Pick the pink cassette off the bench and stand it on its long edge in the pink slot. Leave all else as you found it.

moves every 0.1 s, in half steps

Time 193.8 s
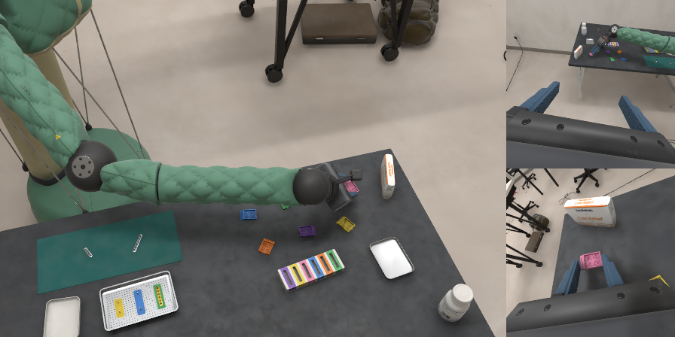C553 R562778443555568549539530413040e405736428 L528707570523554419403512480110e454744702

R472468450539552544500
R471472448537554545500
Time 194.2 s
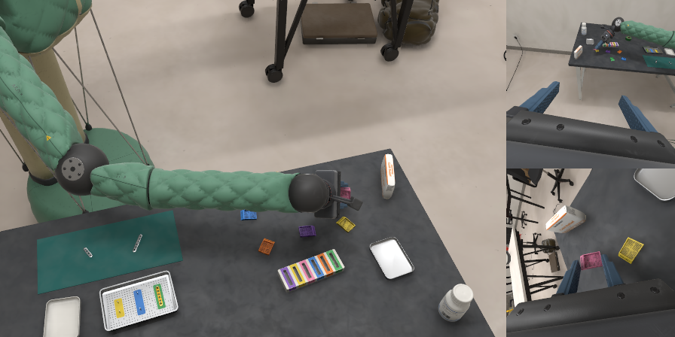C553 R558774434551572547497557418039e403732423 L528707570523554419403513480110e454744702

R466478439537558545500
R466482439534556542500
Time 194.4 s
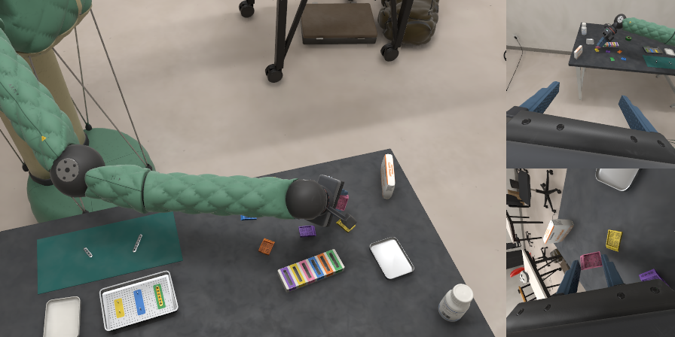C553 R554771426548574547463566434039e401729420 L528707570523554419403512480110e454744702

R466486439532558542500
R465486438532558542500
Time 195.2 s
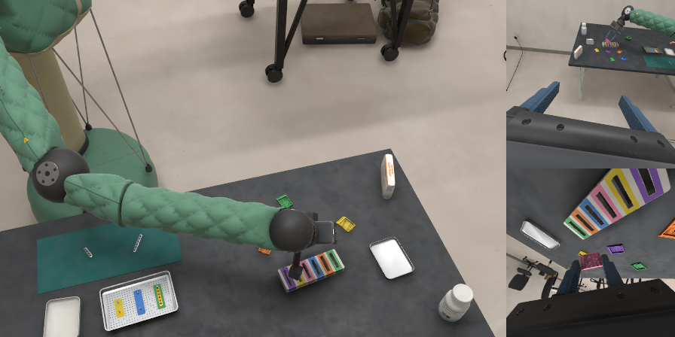C553 R541768400540581542409532525039e396723412 L528707570523554419403513480110e453744702

R467500443527566540500
R468502447525566538500
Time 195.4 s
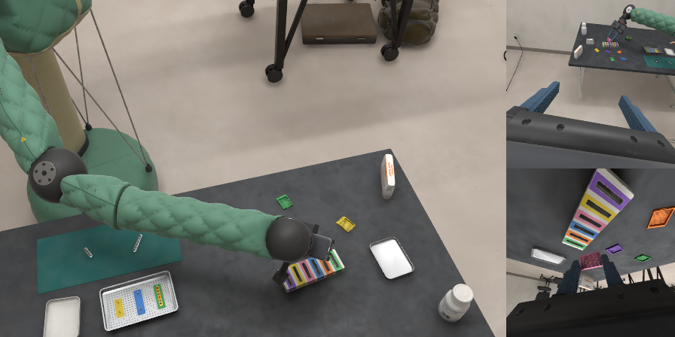C553 R537769393538583541414515549039e395721411 L528707570523554419403512480110e453744702

R475504454525566538500
R476508459522564537500
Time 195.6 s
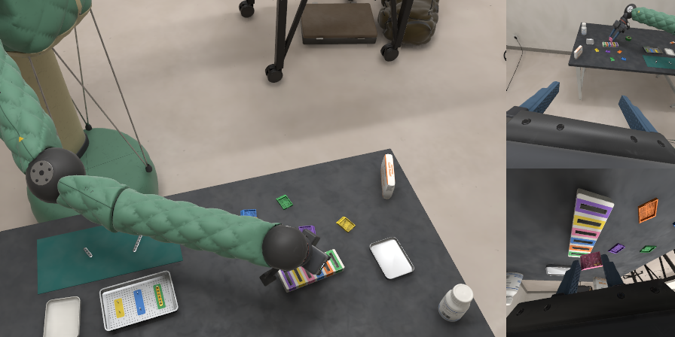C553 R535769388536584540427498569039e395719410 L528707570523554419403513480110e453744702

R480512471519558532500
R486512483514546525500
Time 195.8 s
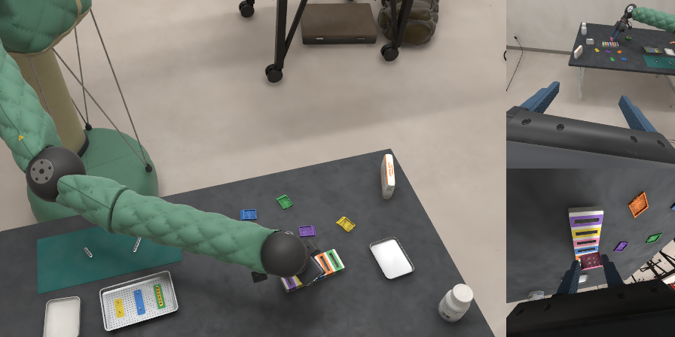C553 R533770385534586539441487580039e395719410 L528707570523554419403513480110e453744702

R491510492509532516500
R495506497507520510500
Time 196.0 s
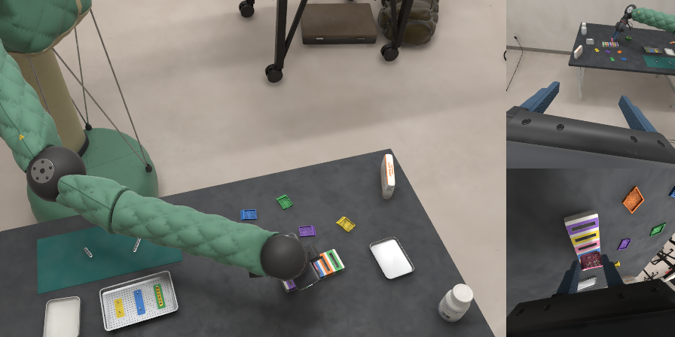C553 R533772384533587537458478588039e396718410 L528707570523554419403512480110e453744702

hold
hold
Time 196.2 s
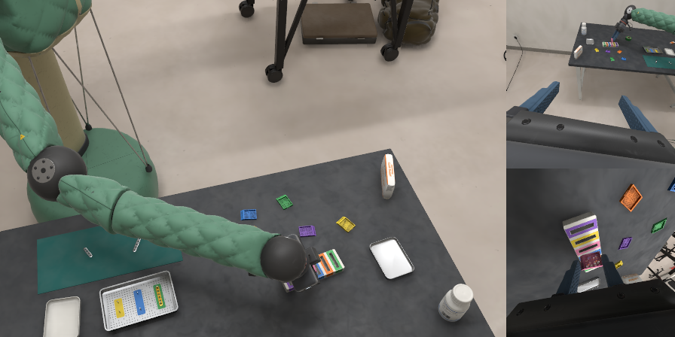C553 R532773384532587538462476589039e396718410 L528707570523554419403513480110e454744702

hold
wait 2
R499496503
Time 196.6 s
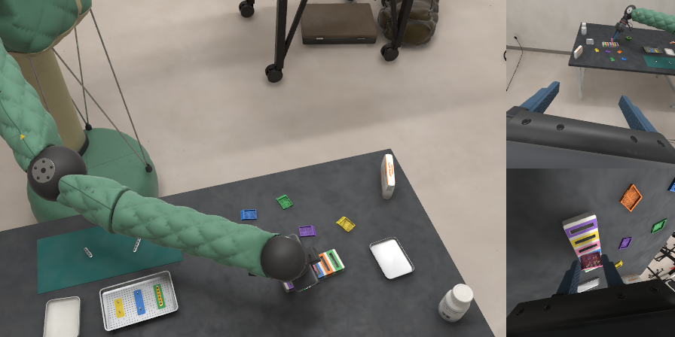C553 R532773384532587537461476589039e396718410 L528707570523554419403513480110e454744702

hold
hold
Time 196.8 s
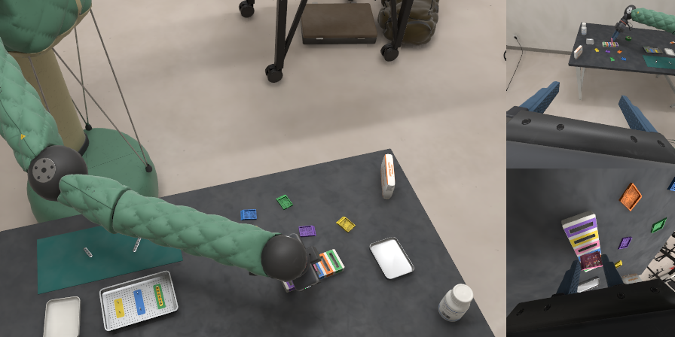C553 R533773384532587538461476589039e396718410 L528707570523554419403512480110e453744702

R496498501
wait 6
R496496501500502500500
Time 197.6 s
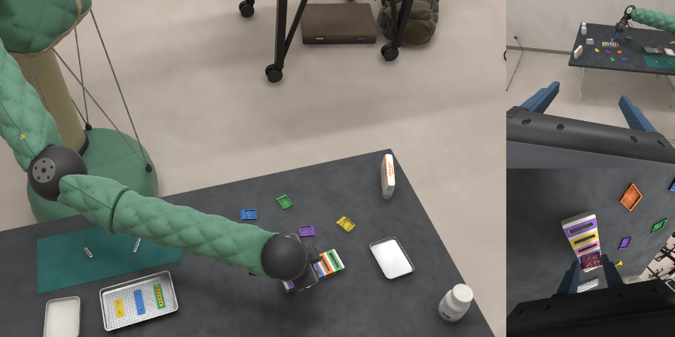C553 R533773384532587538461476589039e396719410 L528707570523554419403513480110e453744702

R494498502
R490502503500502500500
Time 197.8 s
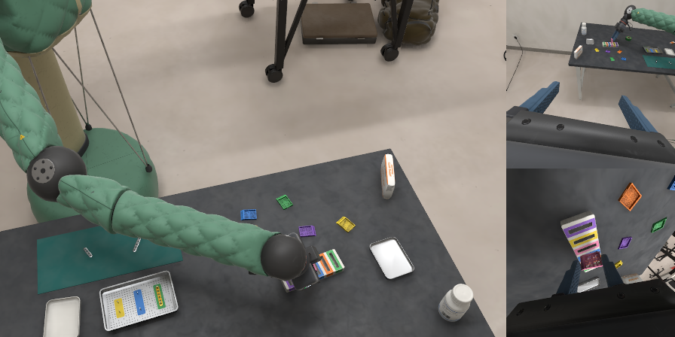C553 R533773384532587537462476589039e396719410 L528707570523554419403512480110e453744702

R489506504
R490508501500502500500
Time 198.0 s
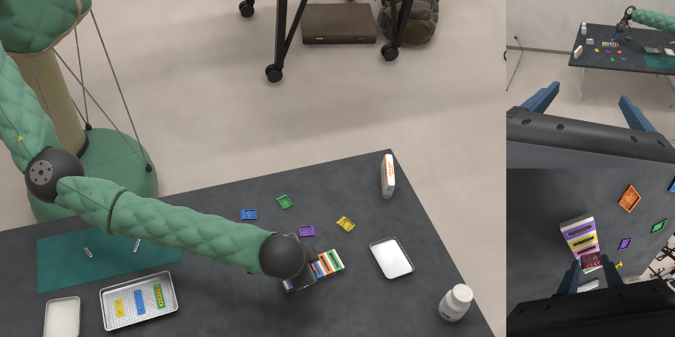C553 R532774385532587537463476590039e394720409 L528707570523554419403513480110e453744702

R494508500
R498506501
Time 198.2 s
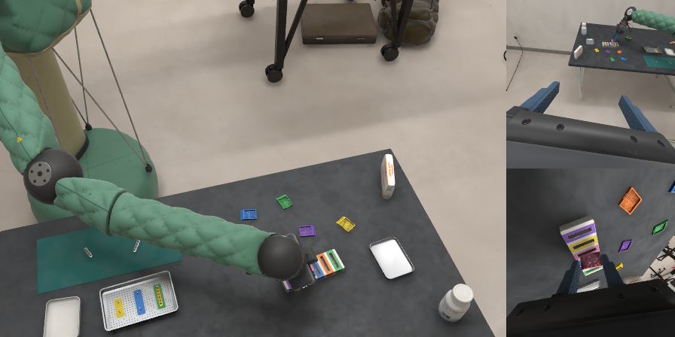C553 R531775385533587537463476590039e394720409 L528707570523554419403513480110e453744702

R501502502
R501500502
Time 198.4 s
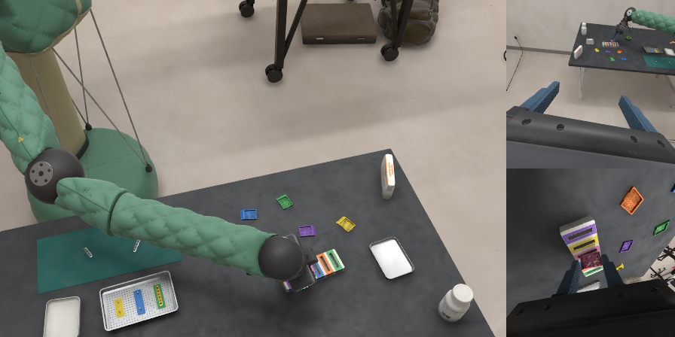C553 R532776385533587537463476590039e394720410 L528707570523554419403513480110e453744702

R500498500
R500500500
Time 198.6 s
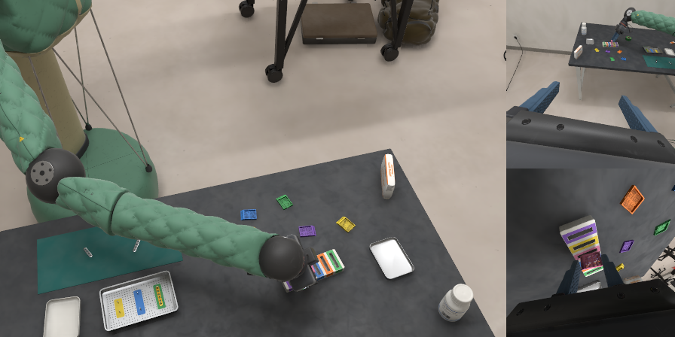C553 R532776385533587537463476590039e395720410 L528707570523554419403512480110e454744702

R502500499
R500500500494500494500
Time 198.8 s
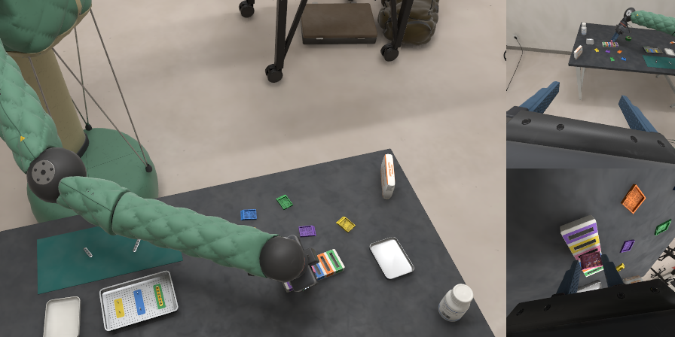C553 R532776385533587537463476590039e396720411 L528707570523554419403513480110e454744702

R498500501488502487500
R493502498486502483500
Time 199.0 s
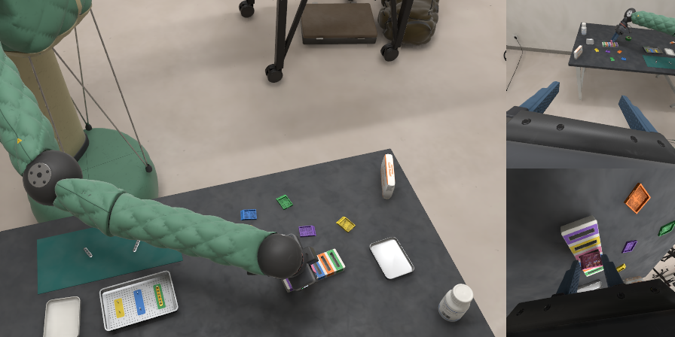C553 R532777385536587532463482591039e392722409 L528707570523554419403512480110e454744702

R494500500488502481500 L496496499
R494504500491502480500
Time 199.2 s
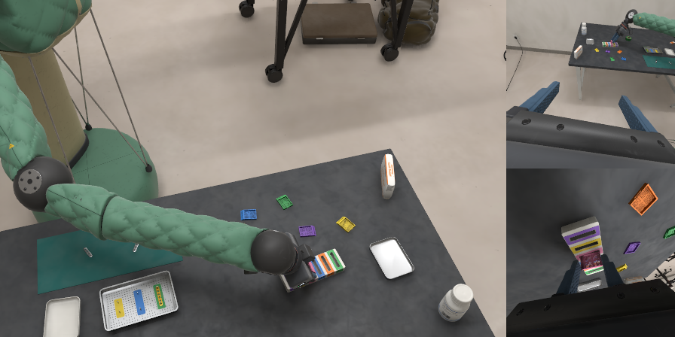C553 R532777385542586528462489592039e387724406 L528707570524554419403513480110e453744702

R494504500495502478500
R494504502498500480500
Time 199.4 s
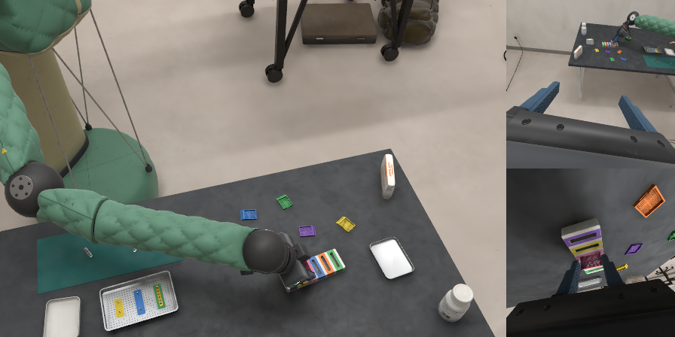C553 R532778385547584526462492592039e382727405 L528707570523554419403513480110e453744702

R494504502498500482500
R496504501499502484500
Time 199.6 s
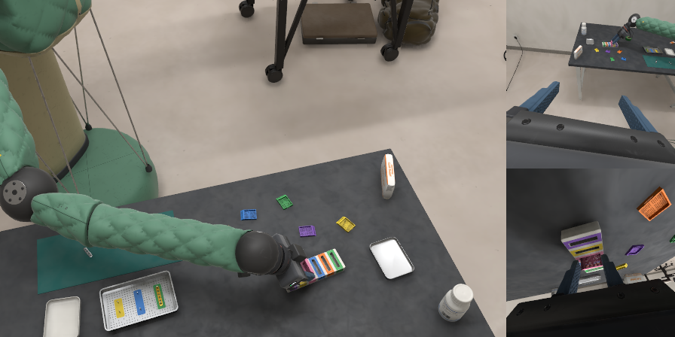C553 R532779385555580526462497592039e378730404 L528707570523554419403513480110e454744702

R496504499500502485500
R496502499498500488500
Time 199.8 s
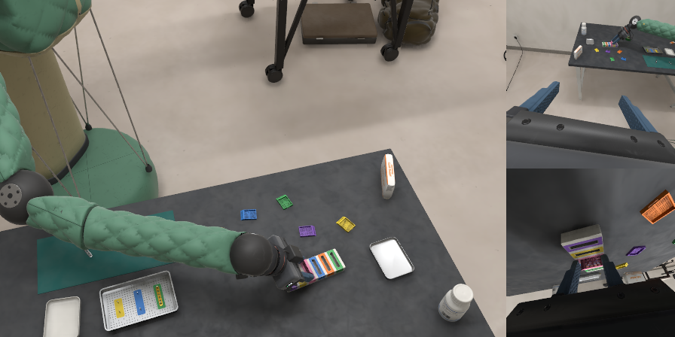C553 R531779385558578525462498593039e376732404 L528707570523554419403513480110e454744702

R496502501
R498502501
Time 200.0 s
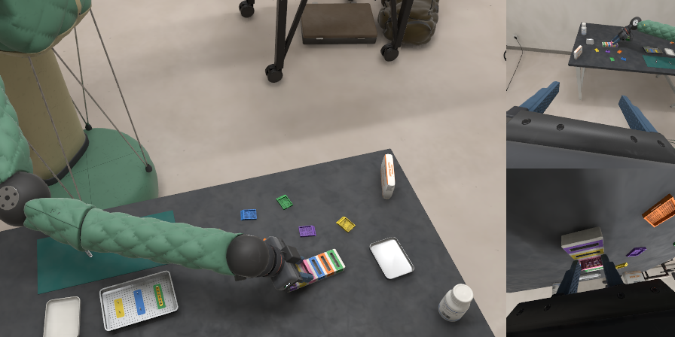C553 R531780385561575525462500593039e374733404 L528707570523554419403513480110e454744702

R498502501
hold
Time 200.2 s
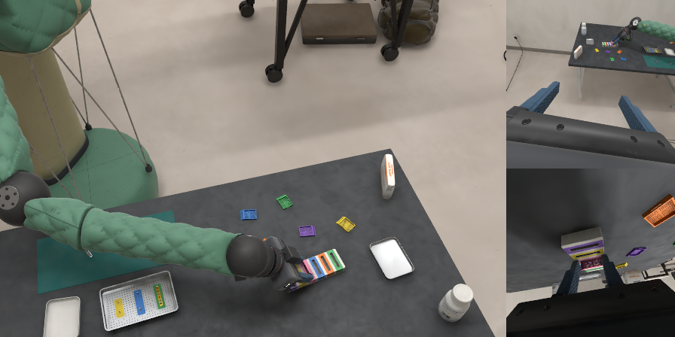C553 R531780385561575525462500593039e374733404 L528707570523554419403513480110e454744702

R498504501
R498506501
R498498501500500500500
hold
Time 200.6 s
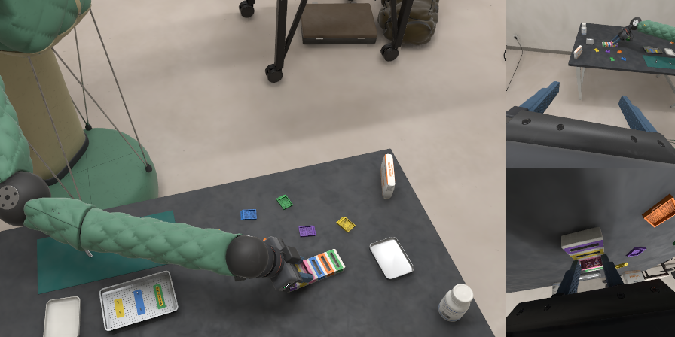C553 R531780385561575525462500593039e374733404 L528707570523554419403513480110e454744702

hold
hold
hold
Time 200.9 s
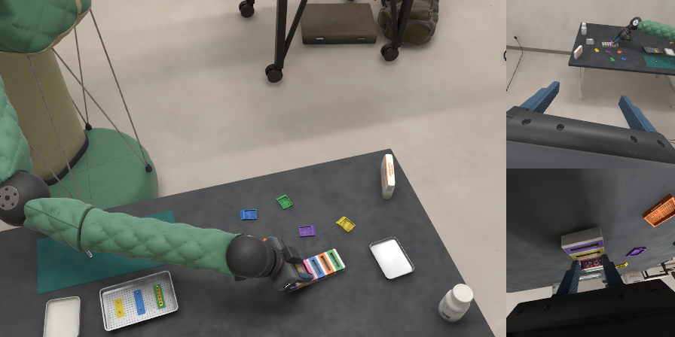C553 R531780385561575525462500593039e374733404 L528707570523554419403513480110e454744702

hold
R498498501500500500536
hold
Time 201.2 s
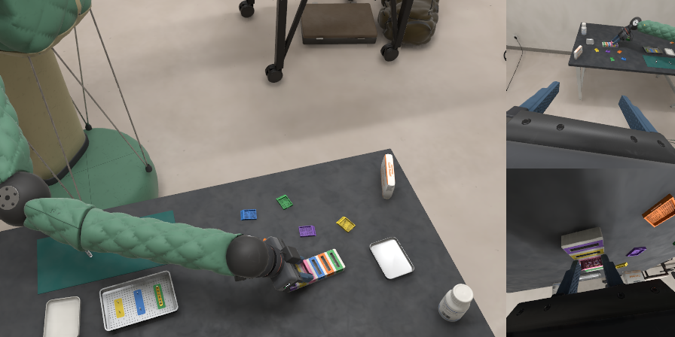C553 R531780385561575525462500593041e374733404 L528707570523554419403513480110e454744702

hold
hold
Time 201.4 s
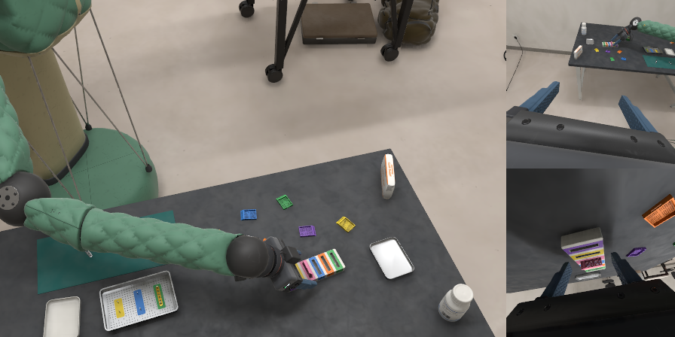C553 R531780385561575525462500593075e374733404 L528707570523554419403513480110e454744702

hold
hold
R498492501
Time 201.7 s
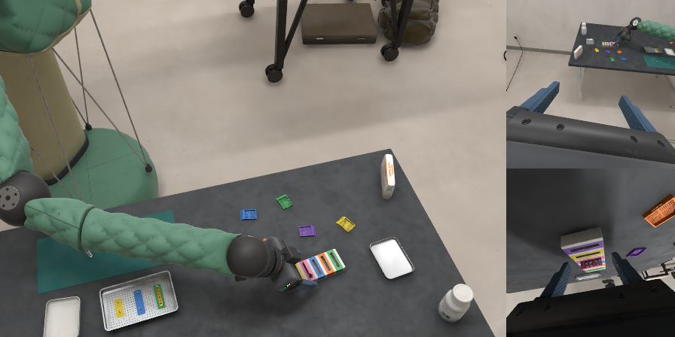C553 R531780385561575525462500593075e375733404 L528707570523554419403513480110e454744702

R496482499
R491466499
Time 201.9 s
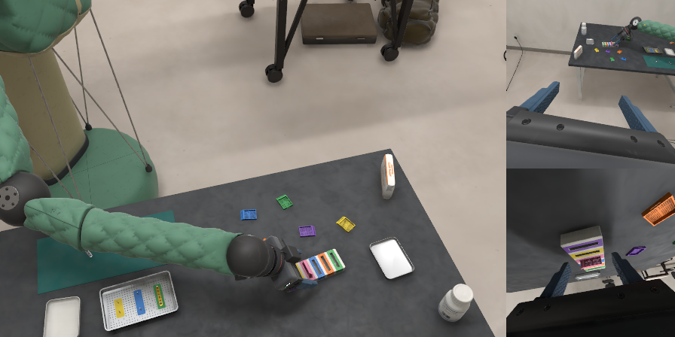C553 R531780385561575525462500593075e374733403 L528707570523554419403513480110e454744702

R479444492
R465426488
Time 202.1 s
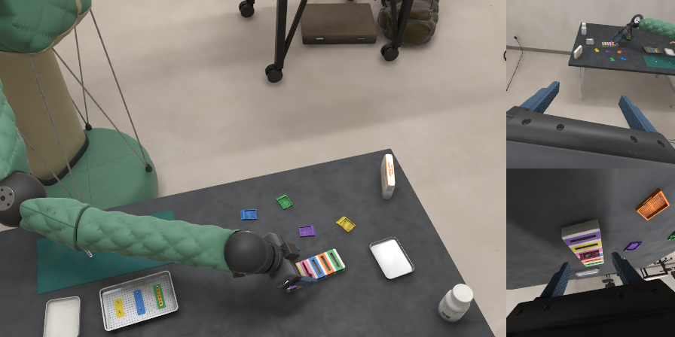C553 R530774385561575525462500593075e372731402 L528707570523554419403512480110e454744702

R452420480
R446432482
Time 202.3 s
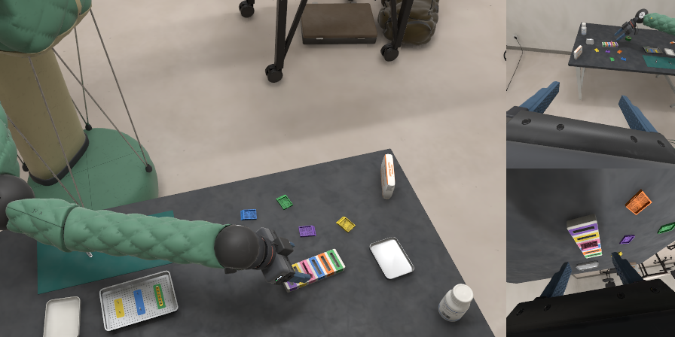C553 R526767383561575525462500593075e367728398 L528707570523554419403512480110e453744702

R450446482 L497498499
R462462487
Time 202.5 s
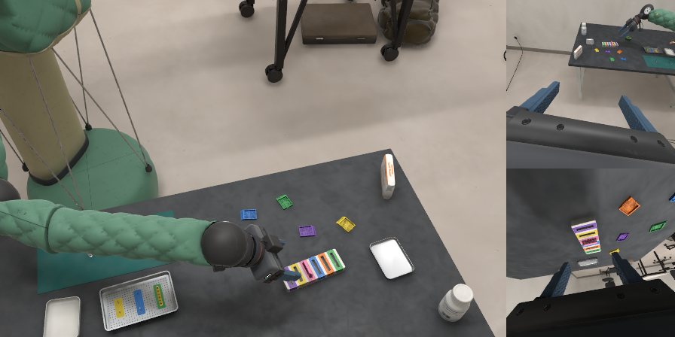C553 R521761381561575524462500593075e362726395 L528707570524554419403513480110e453744702

R480480492
R493492498 L499498503
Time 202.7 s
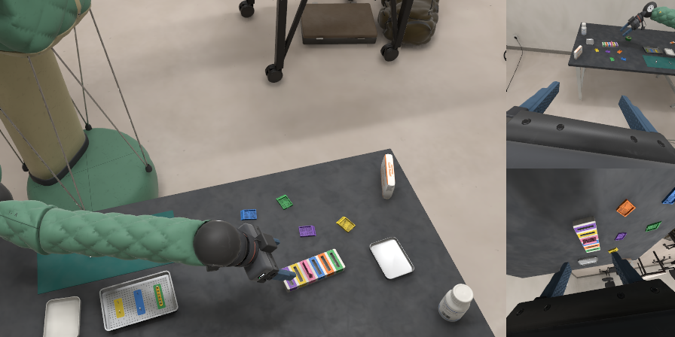C553 R517758380561575525462500593075e360725394 L528707570524554419403513480110e454744702

hold
hold
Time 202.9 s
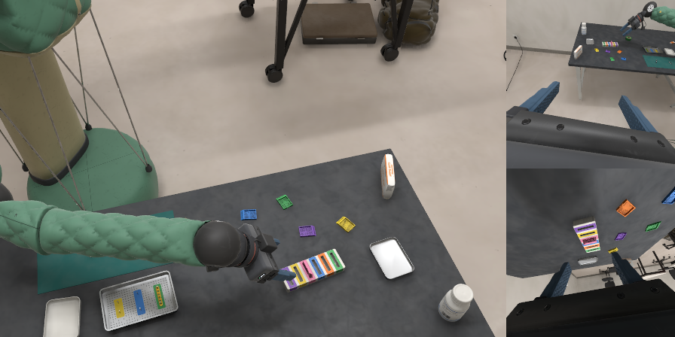C553 R517758380561575525462500593075e360725394 L528707570523554419403512480110e454744702

hold
hold
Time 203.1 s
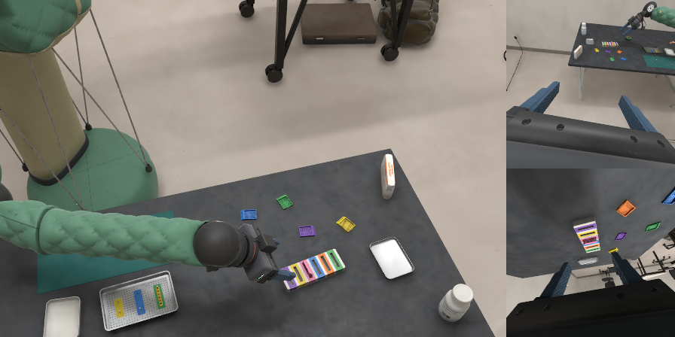C553 R517758379561575525462500593075e360725394 L528707570523554419403513480110e454744702

R498496501 L498496501
hold
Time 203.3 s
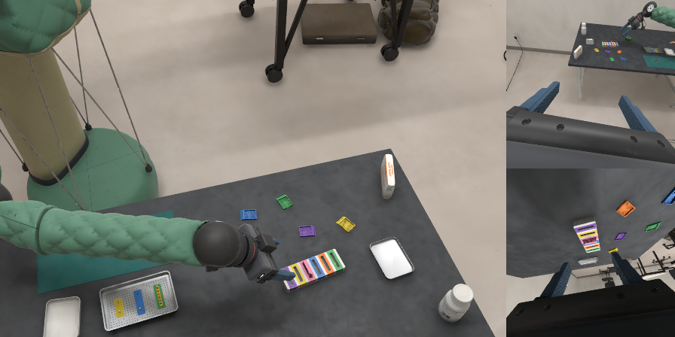C553 R517758379561575525462500593075e360725394 L528707570523554419403513480110e454744702

hold
hold
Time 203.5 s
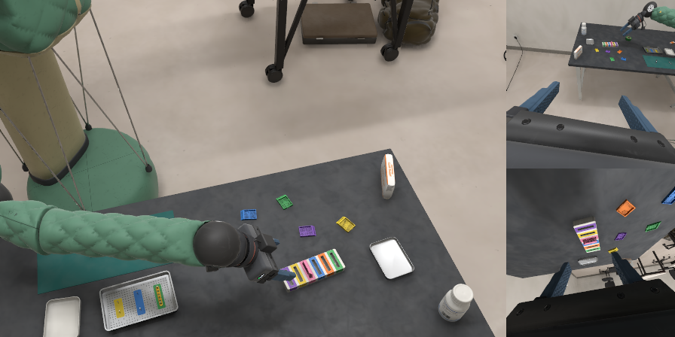C553 R517758379561575525462500593075e360725394 L528707570523554419403513480110e454744702

hold
hold
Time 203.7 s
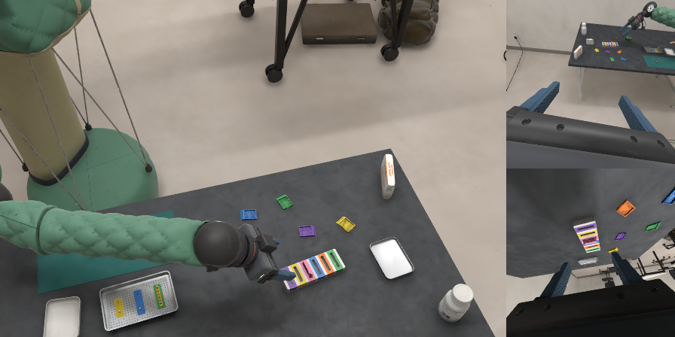C553 R517758379561575525462500593075e360725394 L528707570523554419403513480110e454744702

done
